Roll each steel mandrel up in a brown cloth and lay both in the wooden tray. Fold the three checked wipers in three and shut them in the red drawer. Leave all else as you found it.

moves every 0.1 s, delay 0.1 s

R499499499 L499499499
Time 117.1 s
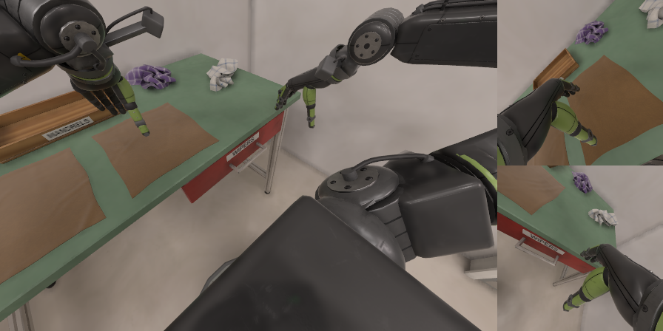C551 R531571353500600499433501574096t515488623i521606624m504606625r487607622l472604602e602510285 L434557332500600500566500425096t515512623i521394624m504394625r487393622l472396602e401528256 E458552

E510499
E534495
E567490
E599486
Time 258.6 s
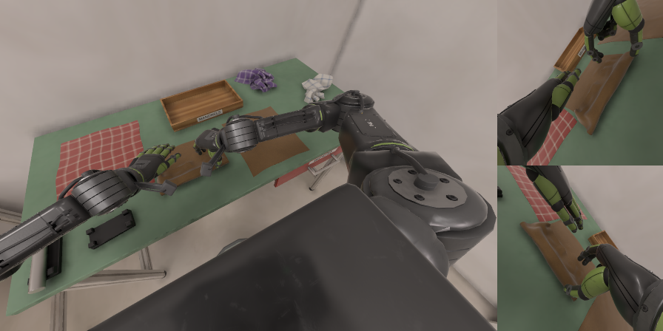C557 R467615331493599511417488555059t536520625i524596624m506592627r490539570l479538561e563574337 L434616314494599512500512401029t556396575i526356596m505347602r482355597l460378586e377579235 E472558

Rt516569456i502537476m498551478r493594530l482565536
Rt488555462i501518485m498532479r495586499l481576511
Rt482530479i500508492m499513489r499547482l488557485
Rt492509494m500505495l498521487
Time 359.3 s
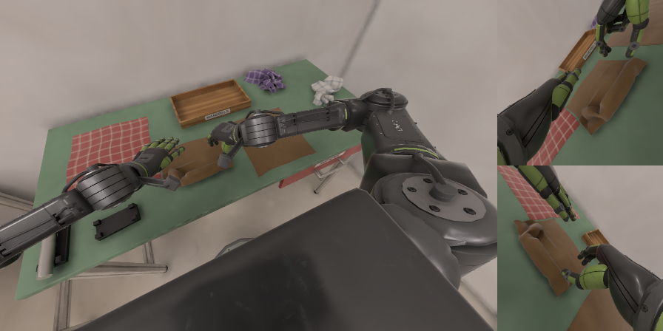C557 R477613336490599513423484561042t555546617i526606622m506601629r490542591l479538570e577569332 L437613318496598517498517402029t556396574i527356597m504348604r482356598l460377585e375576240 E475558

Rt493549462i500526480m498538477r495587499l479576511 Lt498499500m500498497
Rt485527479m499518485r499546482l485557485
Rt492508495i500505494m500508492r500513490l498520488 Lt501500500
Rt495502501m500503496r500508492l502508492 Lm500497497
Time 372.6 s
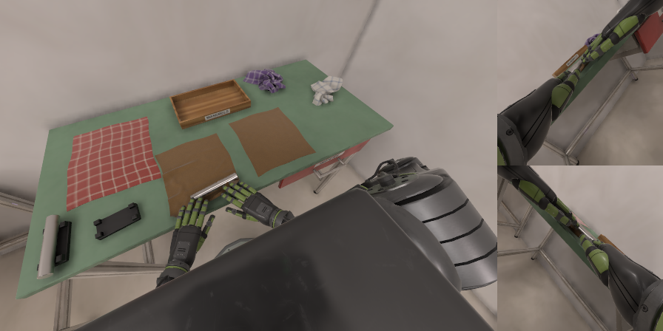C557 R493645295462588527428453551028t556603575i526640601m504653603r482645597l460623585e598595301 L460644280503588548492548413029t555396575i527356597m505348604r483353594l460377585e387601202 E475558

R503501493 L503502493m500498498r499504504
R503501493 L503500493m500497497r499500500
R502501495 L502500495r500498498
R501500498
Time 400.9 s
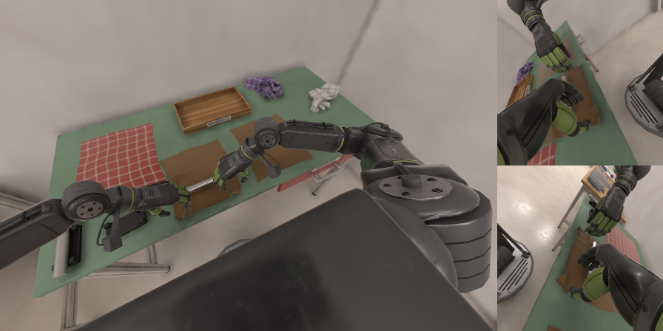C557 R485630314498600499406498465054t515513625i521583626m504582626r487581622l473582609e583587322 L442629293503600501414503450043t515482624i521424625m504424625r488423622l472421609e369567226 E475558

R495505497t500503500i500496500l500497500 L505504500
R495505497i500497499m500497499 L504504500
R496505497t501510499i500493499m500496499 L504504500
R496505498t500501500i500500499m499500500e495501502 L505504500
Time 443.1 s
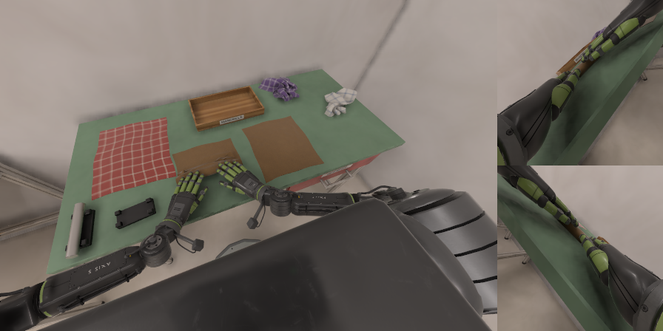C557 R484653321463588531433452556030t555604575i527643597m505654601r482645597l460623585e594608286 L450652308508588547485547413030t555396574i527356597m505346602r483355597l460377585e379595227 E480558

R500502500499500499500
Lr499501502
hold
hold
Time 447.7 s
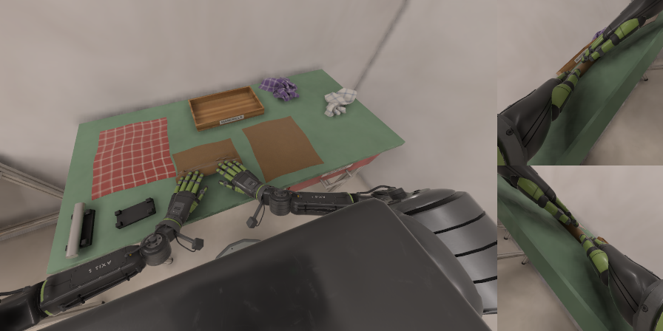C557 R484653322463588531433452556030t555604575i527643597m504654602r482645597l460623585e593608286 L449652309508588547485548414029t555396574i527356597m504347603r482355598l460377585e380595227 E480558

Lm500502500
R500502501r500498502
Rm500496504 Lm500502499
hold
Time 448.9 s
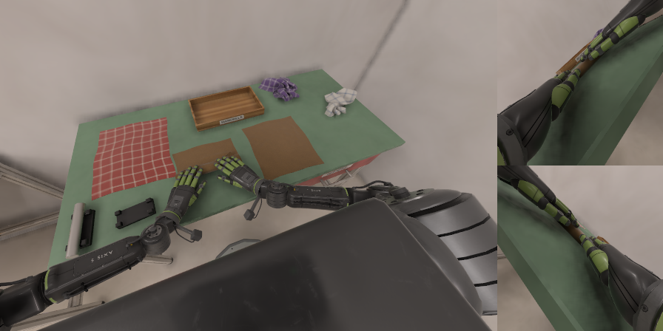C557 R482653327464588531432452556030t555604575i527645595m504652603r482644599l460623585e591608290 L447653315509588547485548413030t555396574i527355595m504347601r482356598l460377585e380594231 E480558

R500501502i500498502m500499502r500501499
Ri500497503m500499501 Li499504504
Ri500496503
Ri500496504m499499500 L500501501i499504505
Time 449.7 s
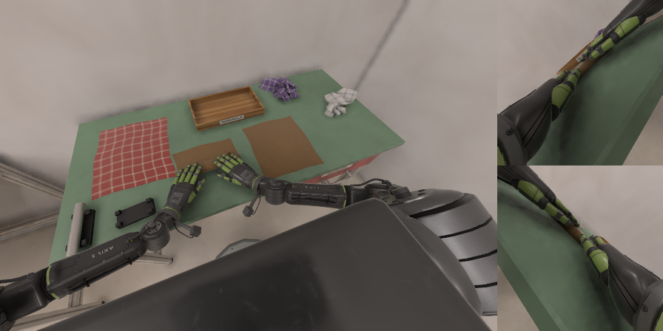C557 R481653330463588531433452556030t555604575i527645594m504652604r482645597l460623585e590608292 L446653318509588548485548414030t555396574i527355594m504346602r482356598l460377585e380594232 E480558

R497503509i500496505 L496504509i498506507
R498503508i500495506 L496504508i498507508
R499503505i500493508 L497504505m500501500
R500502502i500493509m500501500 Li499508509
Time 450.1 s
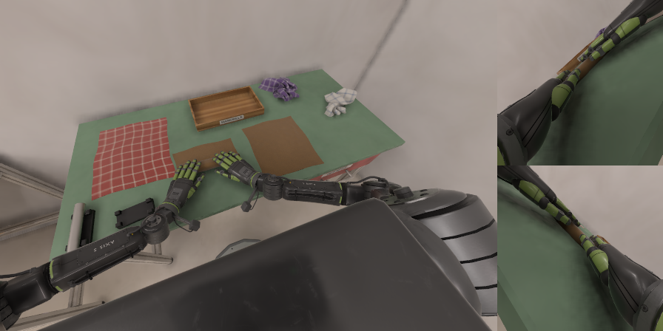C557 R479654334463588531433452556031t555604575i526646593m505653602r482645597l460623585e588608293 L445653322509587548485549414031t555396574i527354594m504346602r482356598l460377585e380594234 E480558

Ri501492509
Ri501492509 Li499509510
Ri501492509
Ri501492509 Li499510511
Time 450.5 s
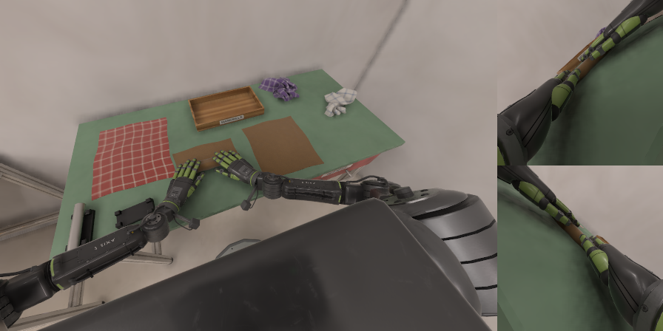C557 R479654335463588531433452556031t555604575i526645595m505654602r482645597l460623585e588608293 L445653323509587548485549414030t555396574i527354594m504347602r482356598l460377585e380594234 E480558

hold
Li499510511
Ri501492508 Li499510511
hold
Ri501491509
Li499509510
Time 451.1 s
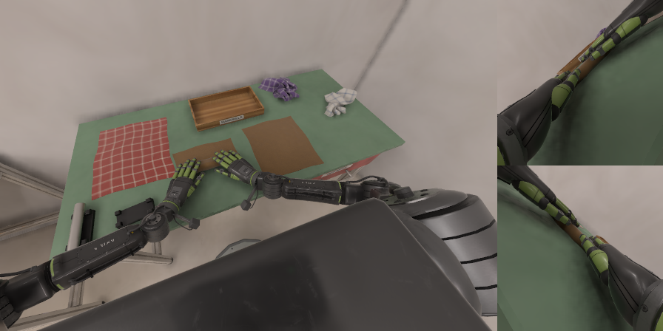C557 R479653335463588531433452556030t555604575i527644596m505654602r482645597l460623585e588608293 L445653323509587548485549414030t555396574i527355596m504347602r482356598l460377585e380594234 E480558

hold
hold
hold
Li499510510
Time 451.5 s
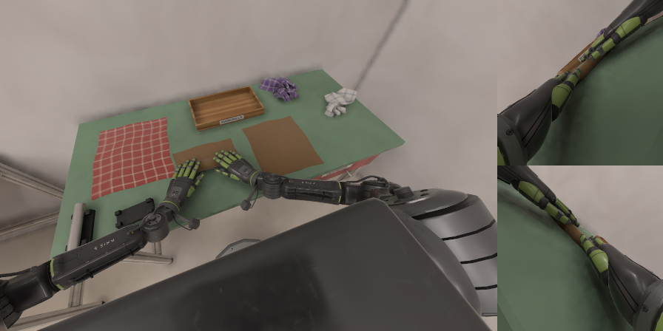C557 R479653335463588531433452556030t555604575i527644596m505654602r482645597l460623585e588608293 L445653323509587548485549414030t555396574i527355595m504347602r482356598l460377585e380594234 E480558

Ri500491510 Li499511510
Li500510509
Li499512511
Ri501491509
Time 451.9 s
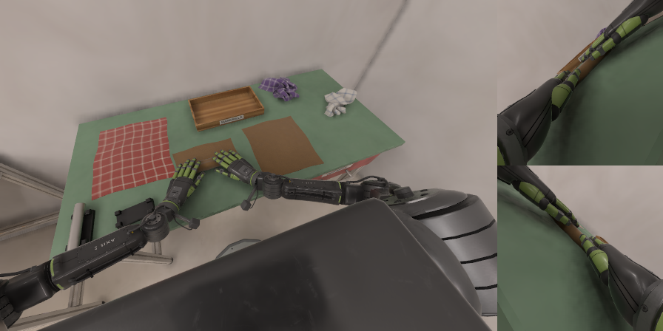C557 R479653335463587531433451556030t555604575i527644596m505654602r482645597l460623585e588608293 L444653323509587548485549414029t555396574i527356596m504347602r482356598l460377585e380594234 E480558

Ri500490509 Li499512511
Ri501492508 Li499512511
Ri500491509 Li499512512
hold
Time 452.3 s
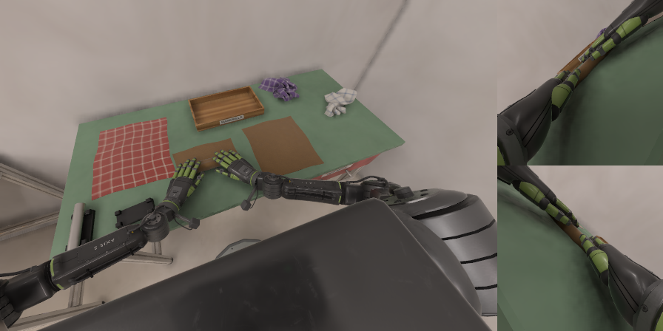C557 R479653335463587531433451556030t555604575i527643597m505654602r482645597l460623585e588608293 L445652323509587548485549414029t555396574i527357596m504347602r482356598l460377585e380594234 E480558

Li499512512
hold
Li499511511
hold
hold
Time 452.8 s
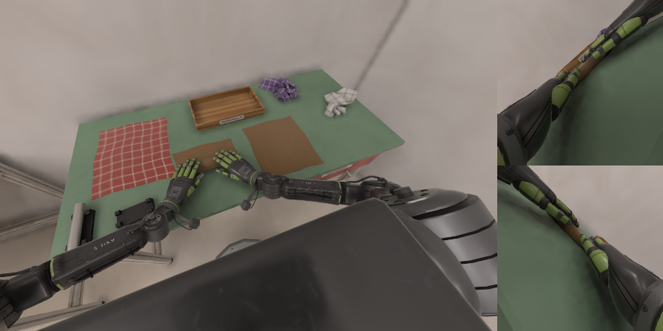C557 R479653335463587531433452556030t555604575i527644596m505654602r482645597l460623585e588608293 L445652323509587548485549414029t555396574i527357597m504347602r482356598l460377585e380594234 E480558

Ri500490510
hold
hold
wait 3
Ri501490510
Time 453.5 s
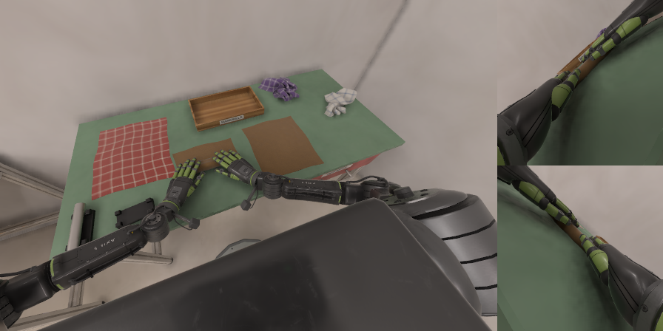C557 R479653335463587531433452556030t555604575i527644597m505654602r482645597l460623585e588608293 L445652323509587548485549414029t555396574i527356597m504347602r482356598l460377585e380594234 E480558

hold
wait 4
Li499512512
Ri500490510
hold
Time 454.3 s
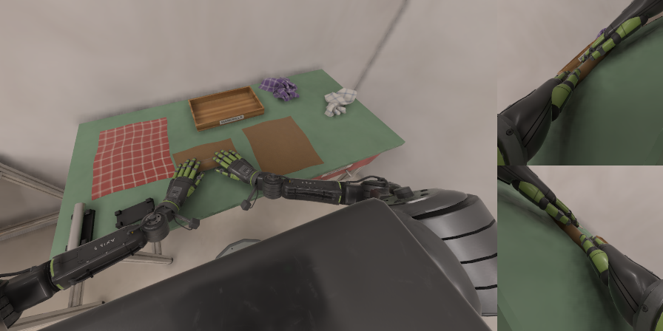C557 R479653335463587531433451556030t555604575i527643597m505654602r482645597l460623585e588608293 L445652323509587548485549414029t555396574i527356597m504347602r482356598l460377585e380594234 E480558

hold
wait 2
R500505503 L498506501
R498505506 L497506505i499511511
R498505508 L496506508
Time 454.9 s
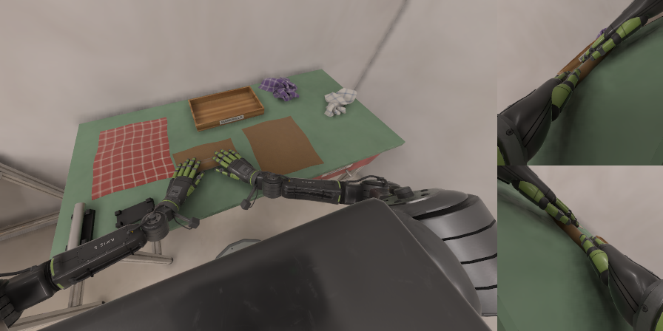C557 R479653336463587531433451556030t555604575i527643597m505654602r482645597l460623585e587608294 L444652324509587548485549414029t555396574i527357597m504347602r482356598l460377585e380595235 E480558

R498505508 L496506507
R499505505i500492509 L497506503
Li499509509
Ri500492508 Li499509508
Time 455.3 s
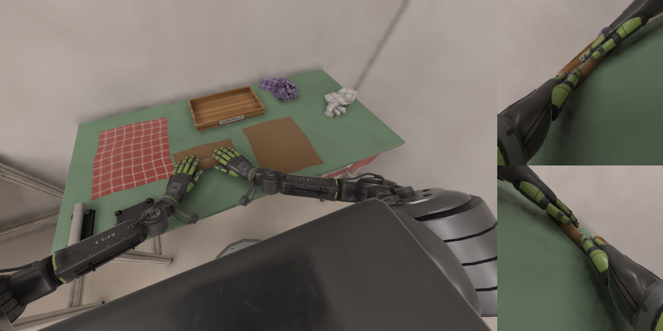C557 R478654339463587531433451556030t555604575i527643598m505654602r482645597l460623585e586608295 L443653327509587548485549414028t555396574i527358599m504347602r482356598l460377585e381594236 E480558

hold
R501505500i500493508 L500506498i499508507
R500505503i500493507 L499505501i499507507
R499504506i500493507e496497509 L497504505e499496508
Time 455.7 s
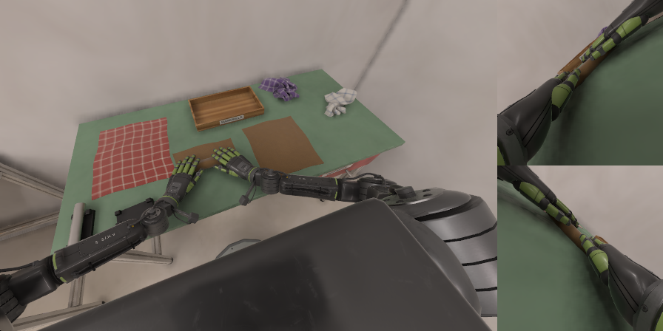C557 R478653339463587531433451556030t555604575i527643597m505654602r482645597l460623585e586608296 L443653327509587548485549414028t555396574i526359599m504347602r482356598l460377585e381594236 E480558

R498504508i500493507e496496510 L496504507i500506506
R498504508 L497503507
R500503505 L498503503
Ri500495504 L499502500i500503504
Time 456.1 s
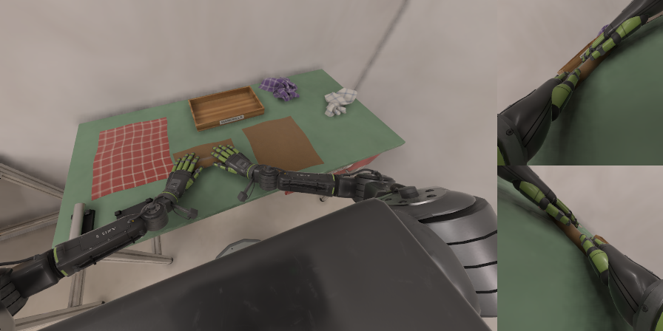C557 R476654342463588531433452556029t555604575i527641599m505654602r482645597l460623585e584607298 L442653330509588547485548414028t555396574i526360600m504347602r482356598l460377585e381593239 E480558

Ri500496504 L500502498
Ri500497503 Li500503503
R501502499i500498502 Li500503503
hold
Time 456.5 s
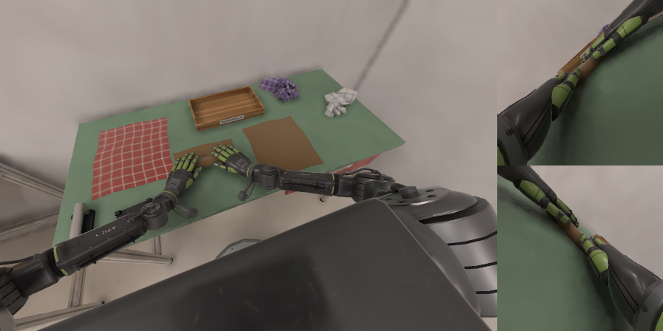C557 R477654342463588530433452556029t555604575i527641599m505654602r482645597l460623585e584607299 L442653331509588547485548414028t555396574i526359599m504347602r482356598l460377585e381593239 E480558

R501499499i499498502 L500500498i500502502
R501495499 L500496498
R500490500i499499502 L501492498i500501501
R500487500i500501500 L501488498
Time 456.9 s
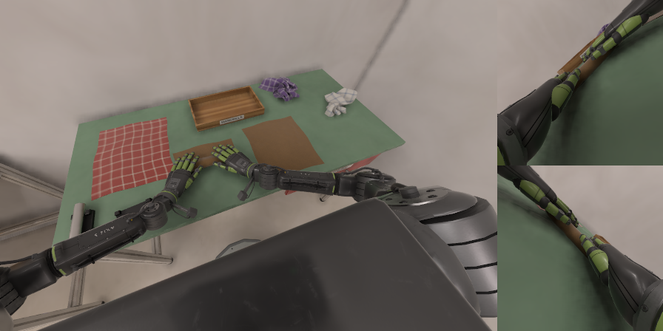C557 R477653342464588530432453557028t555604575i526640600m505654602r482645597l460623585e585607299 L442652330509588546485547413027t555396574i527360600m504347602r482356598l460377585e380593239 E480558

R500485498i500503497 L501485497i500497497
R501483497 L502484497i500497497
R502485496 L502486495
R503489494i500501499 L503488493i500499499
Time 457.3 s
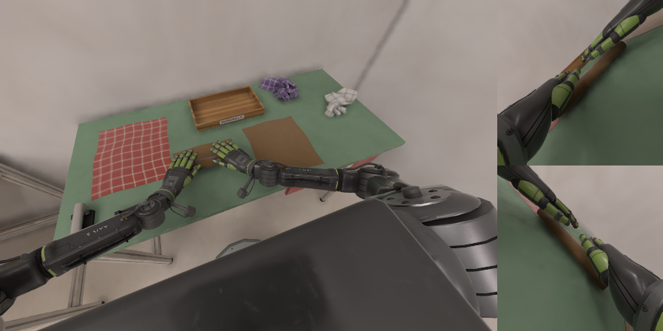C557 R477647342464588530432453557030t555604575i526643598m505654602r482645597l460623585e586604301 L442646329508588546485547413029t555396574i527357598m504347602r482356598l460377585e379590239 E480558

R503493491 L504492491
R504496489 L504496490
R505499488 L504499488
R504499487 L505499487e499500496
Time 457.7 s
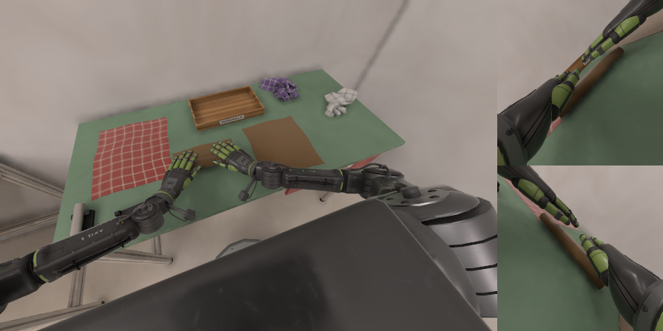C557 R478644338464588530432453557030t555604575i527643597m505654602r482645597l460623585e588603300 L443644326508588546485547413029t555396574i527357597m504347602r482356598l460377585e378589237 E480558

R504499487 L505499487e499499496
R504499488 L505499488e499500496
R504500491 L504500491
hold
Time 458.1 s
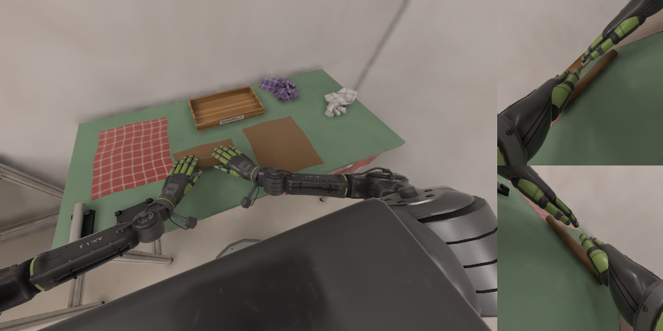C557 R480644333464588530432453557030t555604575i527643597m505654602r482645597l460623585e590604297 L445644320508588546485547413029t555396574i527357597m504347602r482356598l460377585e377589235 E480558

L500499499
hold
hold
R500502498 L500502499
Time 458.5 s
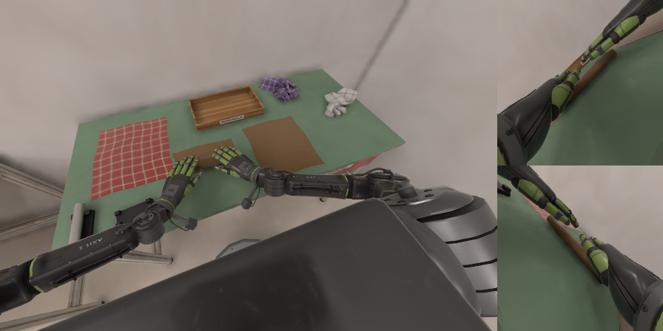C557 R480644333464588530432453557030t555604575i527643597m505654602r482645597l460623585e590604297 L445644320508588546485547413029t555396574i527357597m504347602r482356598l460377585e377589234 E480558

R501507498 L501507498
R501510497e499502498 L502510497
R501510497 L501510497
R501507499 L501507498
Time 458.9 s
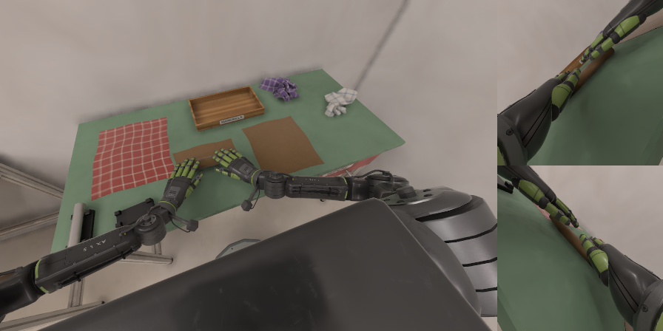C557 R480648332464588530432453557030t555604575i527643597m505654602r482645597l460623585e590605296 L446647320508588546485547413029t555396574i527357597m504347602r482356598l460377585e378590234 E480558

R500502499
R500499499
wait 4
L500498499
hold
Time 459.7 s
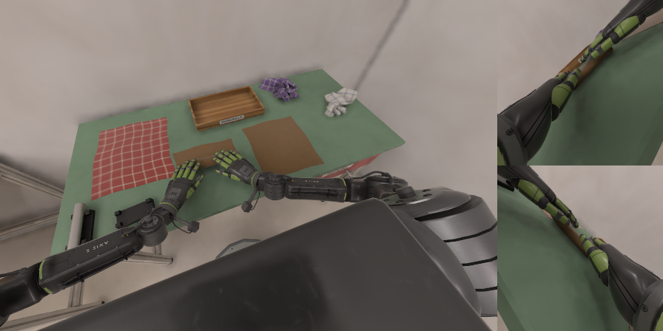C557 R480649332464588530432453557030t555604575i527643597m505654602r482645597l460623585e590605295 L446649319508588546485547413029t555396574i527357597m504347602r482356598l460377585e378591234 E480558

hold
R500502499 L501502499
R500505500 L501505499
R501506500 L500505499
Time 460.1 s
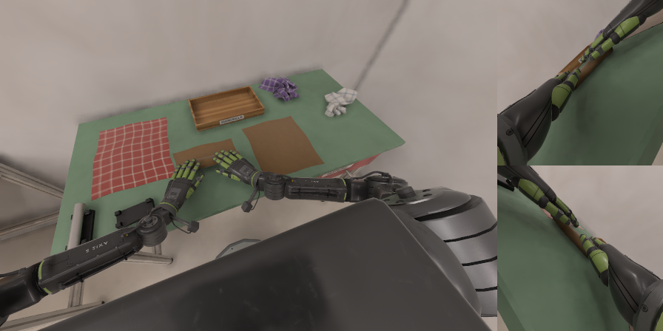C557 R480650332464588530432453557030t555604575i527643597m505654602r482645597l460623585e590606295 L446649319508588546485547413029t555396574i527357597m504347602r482356598l460377585e378592234 E480558

R501505499 L500504500
R500503499 L500503500
hold
hold
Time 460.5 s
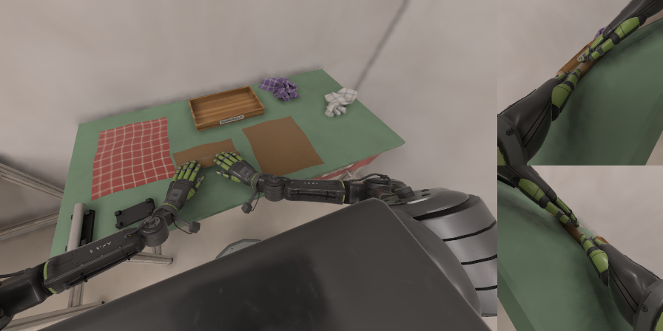C557 R481652332464588530432453557030t555604575i527643597m505654602r482645597l460623585e589607294 L446651319508588546485547413029t555396574i527357597m504347602r482356598l460377585e379593233 E480558

hold
R501500499m500499501 L500500499
R501501499 L500501499
R500501499
R500501499 L501500499
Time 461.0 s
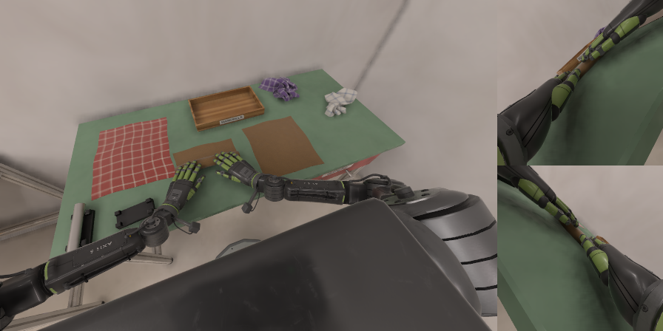C557 R481652332464588530432453557030t555604575i527643597m505654601r482646597l460623585e589607294 L446652319508588546485547413029t555396574i527357597m504347601r482355598l460377585e379593233 E480558

Rm500498501r500499501
Rm500498502
Rm500497502 Lm500500501
R501501499 L500501499
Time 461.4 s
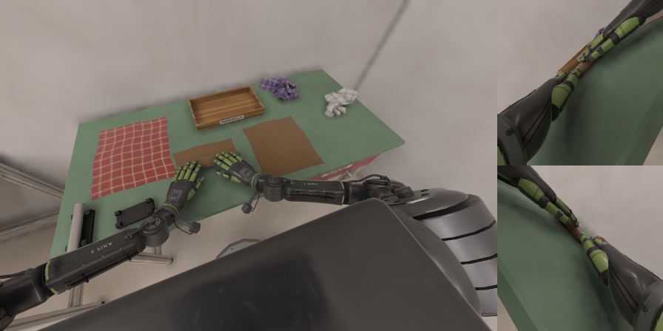C557 R480653332464588531432453556030t555604575i527643597m504654600r482646597l460623585e589607294 L446652319508588547485547413029t555396574i527357597m504347601r482355597l460377585e379593233 E480558

R501502499m500497503r500498502
Rm500497504 L500501499
Rm500496505 Lr500501501
Rm500497505
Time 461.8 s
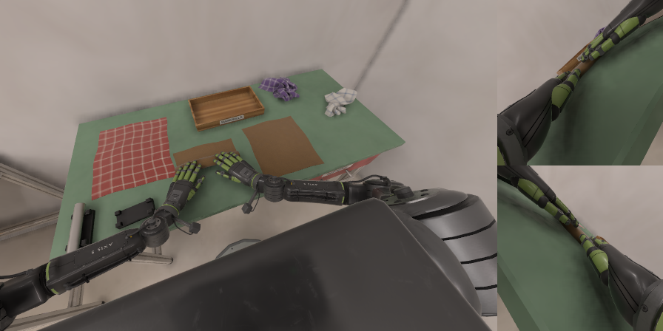C557 R480653332464588531432452556030t555604575i527643597m504654600r482646596l460623585e589607293 L446652319508588547485547413030t555396574i527357597m504345601r482354597l460377585e380593233 E480558

Lm500502502
R500501500 L500500500
R499501502m500496505r501497503 L499500503
R498501505 L498500506m500503503
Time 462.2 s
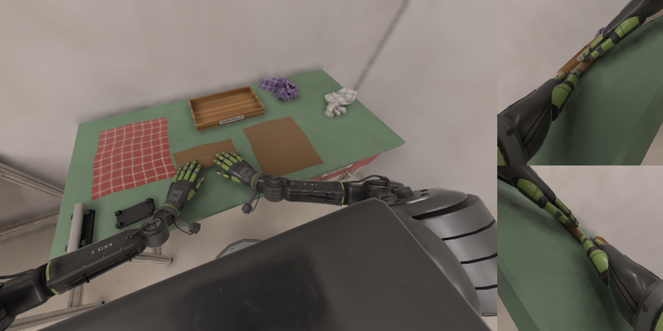C557 R480653332464588531432452556030t555604575i527643597m504655601r482645597l460623585e589607293 L446652320508588547485548413030t555396574i527357597m504346601r482354596l460377585e380593233 E480558

R497501507m500495505 L497500507r500502502
R497501508 L497500508
R498501508m500496504 L498500508
R498501507r500500501 L498500507m500503503
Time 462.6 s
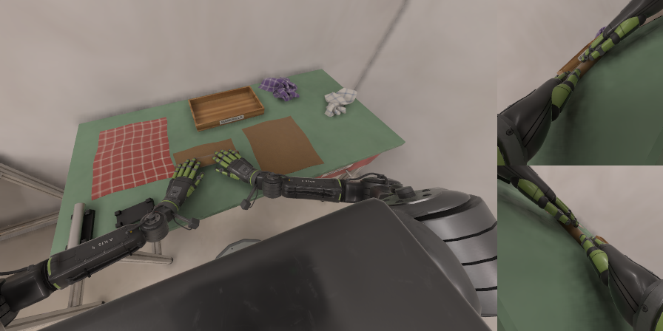C557 R479653336464588531433452556030t555604575i527644597m504653602r483643599l460623585e588607295 L444652323508588547485548413030t555396574i527357597m505346601r482355597l460377585e380593235 E480558

R499501504m500497503r499501499 Lr500501502
Rr499502499 L500500501r500501502
Ri500498502m501498502 Lm500502503r500501501
hold
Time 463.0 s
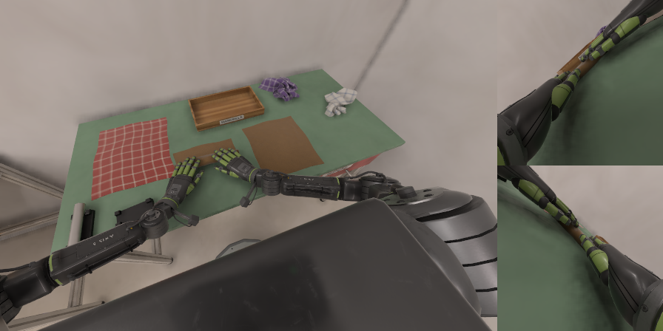C557 R478653337464588531432452556030t555604575i527645595m504652603r482644598l460623585e587607296 L444652325508588547485547413029t555396574i527356597m505347601r482355598l460377585e380593236 E480558

Ri500497502m501498501
R499501502i500497503 L499500501
R498501506m501499501 L498501505r500499500
R498502508m501499502 L497501508e500497508
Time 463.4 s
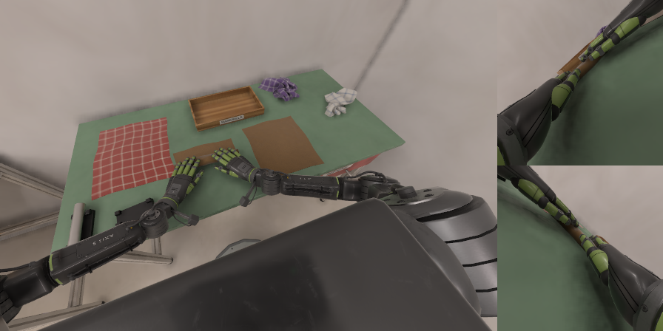C557 R478653338464588531433452556029t555604575i527645595m504651603r482645598l460623585e587607296 L443652325508588547485548413030t555396574i527356596m504347602r482356598l460377585e380593236 E480558

R498502508i499496505m500501500 L497502508m500502503
R497502508m500502498 L497502507i500502502r500500499
R497502508 L497502507i500503503r500499498
R499502505i500494507 L498502505m500501501r500500499
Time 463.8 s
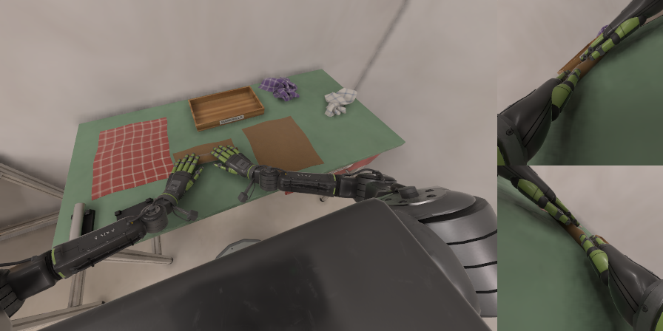C557 R477653342463588531433452556030t555604575i526646594m505653603r482645598l460623585e585607298 L442652329509588547485548414031t555396574i527354594m505346601r482355597l460377585e380593238 E480558

R500502501 Li499504504r500500501
hold
Ri500493508 Li499505505m499503502r500501501
Ri501493508 Li499505506r500499499
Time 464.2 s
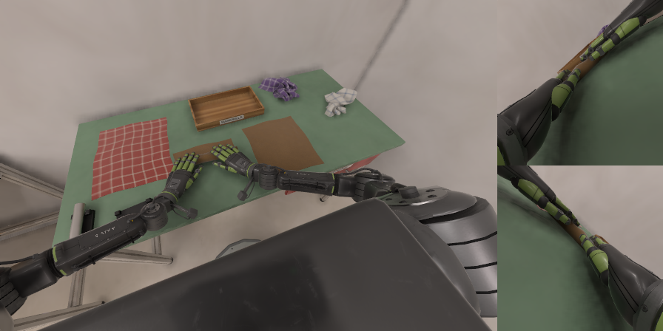C557 R476654343463588531433452556031t555604575i526645594m505653602r482645598l460623585e584607299 L442653330509588547485548414030t555396574i527355594m505346602r482354597l460377585e380593239 E480558

R500502502i501493509 L499502501i499505506r500499498
R498503505i501492509 L498503504i499505506m500498499
R497503507 L497503507i499506507r500499498
R498504508i501493508 L496504507i499506507m501499499r500499497
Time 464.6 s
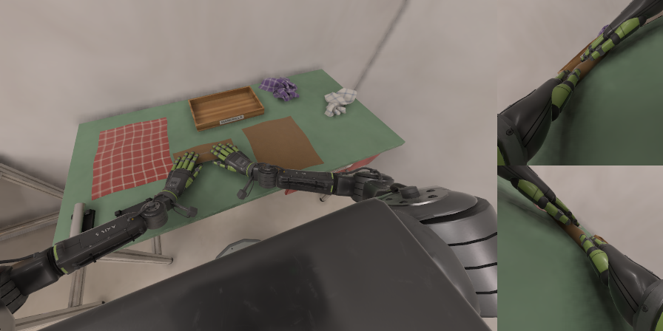C557 R476653344463588531433452556030t555604575i526645596m505653602r482645598l460623585e583607299 L441652332509588548485548414030t555396574i527355595m504347603r482354597l460377585e380593240 E480558

R498505508i501492508 L496504507
R498505507 L497504507i499507508r500499496
R498504504 L498504504
Ri500492508 Li499508509r500500498
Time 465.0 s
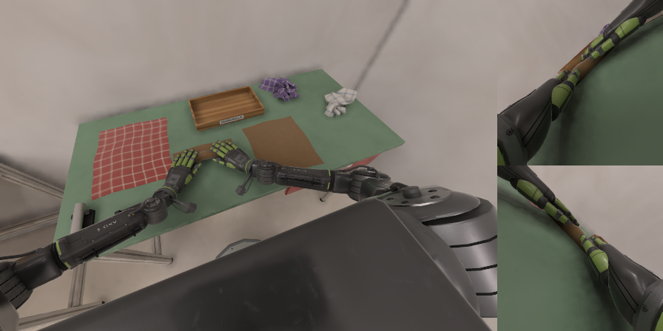C557 R475654347463587531433451556030t555604575i527644596m505653602r482645598l460623585e582607301 L440653335509588548485548414030t555396574i527355594m505347602r482354596l460377585e381593241 E480558

R501504499 Li499508510r500501502
Li499509510r500500502
Lr500502503
R500504501 L498503501r500501502
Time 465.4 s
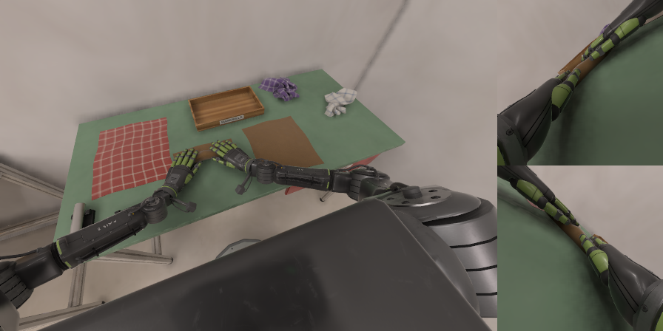C557 R474654348463588531433452556029t555604575i526643597m505653602r482645598l460623585e581607301 L440653336509587548485549414030t555396574i527355595m505347602r482354596l460377585e381593242 E480558

R499504505i501493507 L497504504i499509510
R498504507 L497504506
R498504507e495496508 L497504506i499509509
R498504506i501495506e495496508 L496504506i500509509
